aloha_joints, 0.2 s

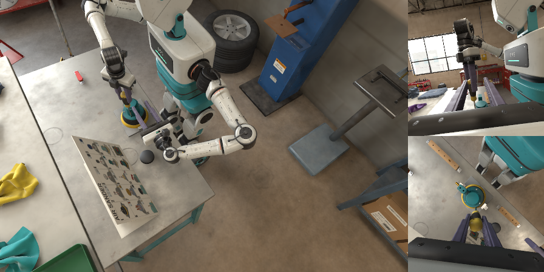R joints 121 2 -97 86 -58 87 48, 380 63 254, 0 0 -100, -55 83 0, 33. L joints 105 86 -118 113 5 65 -106, 354 177 307, -1 -100 6, -100 1 0, 48. Torso joints 395. Base. Camera 536 782 1203, -33 -34 -88, -82 57 8
[1.826, 1.508, -2.062, 1.974, 0.094, 1.141, -1.846, 0.37, 2.120, 0.029, -1.700, 1.496, -1.015, 1.518, 0.832, 0.26, 0.395, 0.000, 0.000, 0.000]

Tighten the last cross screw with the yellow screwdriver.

[1.826, 1.507, -2.062, 1.973, 0.095, 1.142, -1.845, 0.37, 2.067, 0.049, -1.651, 1.487, -1.071, 1.564, 0.362, 0.00, 0.395, 0.000, 0.000, 0.000]
